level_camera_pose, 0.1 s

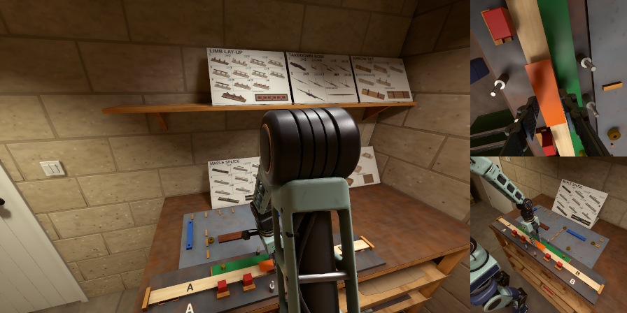R 154 617 409, 23 97 5, -24 0 97, 36. Base. Camera 691, 0 39 92, 100 0 0
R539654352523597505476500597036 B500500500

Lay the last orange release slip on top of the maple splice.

R538657352524597506476500597026
